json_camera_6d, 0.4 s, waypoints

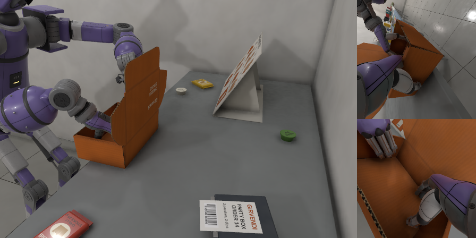R -198 94 815, 0 88 47, 99 -6 12, 61, tips 15 9 125, 21 85 125, 4 84 125, -12 84 122. L -132 -1 978, 53 80 29, 30 -49 82, 4, tips 17 -49 122, 21 -67 124, 4 -68 124, -12 -68 121. Base. Camera 1336, 0 -88 -47
{"right": {"position": [-0.198, 0.094, 0.815], "rotation": [-0.134, -0.462, 0.877, 0.991, -0.063, 0.118], "gripper": 0.061, "thumb": [0.015, 0.009, 0.125], "index": [0.021, 0.085, 0.125], "middle": [0.004, 0.084, 0.125], "ring": [-0.012, 0.084, 0.122]}, "left": {"position": [-0.132, -0.001, 0.978], "rotation": [-0.795, 0.345, 0.498, 0.300, -0.491, 0.818], "gripper": 0.004, "thumb": [0.017, -0.049, 0.122], "index": [0.021, -0.067, 0.124], "middle": [0.004, -0.068, 0.124], "ring": [-0.012, -0.068, 0.121]}, "base": [0.000, 0.000, 0.000]}

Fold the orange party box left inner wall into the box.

{"right": {"position": [-0.201, 0.107, 0.823], "rotation": [-0.136, -0.468, 0.873, 0.990, -0.038, 0.134], "gripper": 0.062, "thumb": [0.017, 0.009, 0.125], "index": [0.021, 0.084, 0.125], "middle": [0.004, 0.089, 0.127], "ring": [-0.012, 0.085, 0.122]}, "left": {"position": [-0.130, -0.003, 0.971], "rotation": [-0.706, 0.469, 0.531, 0.298, -0.484, 0.823], "gripper": 0.000, "thumb": [0.018, -0.082, 0.102], "index": [0.020, -0.051, 0.119], "middle": [0.005, -0.058, 0.120], "ring": [-0.012, -0.062, 0.120]}, "base": [0.000, 0.000, 0.000]}
